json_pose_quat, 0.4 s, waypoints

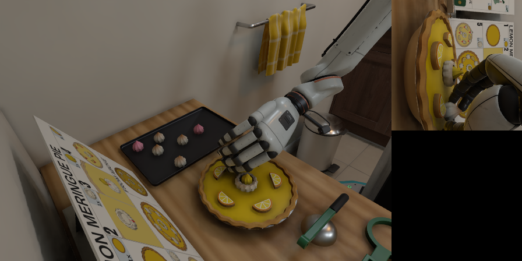R 593 -396 914, 41 -64 -65, 90 39 18, 29, tips 18 42 175, 31 95 179, 6 91 177, -18 87 173, -39 90 155. Camera 991 -122 1370, -56 -57 -60, -68 73 -6
{"arm": {"position": [0.593, -0.396, 0.914], "rotation": [0.389, 0.529, 0.738, -0.158], "gripper": 0.029, "thumb": [0.018, 0.042, 0.175], "index": [0.031, 0.095, 0.179], "middle": [0.006, 0.091, 0.177], "ring": [-0.018, 0.087, 0.173], "little": [-0.039, 0.090, 0.155]}}

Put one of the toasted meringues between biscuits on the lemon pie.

{"arm": {"position": [0.593, -0.396, 0.917], "rotation": [0.388, 0.529, 0.738, -0.157], "gripper": 0.042, "thumb": [0.019, 0.033, 0.177], "index": [0.031, 0.096, 0.178], "middle": [0.006, 0.093, 0.177], "ring": [-0.018, 0.089, 0.173], "little": [-0.039, 0.091, 0.155]}}
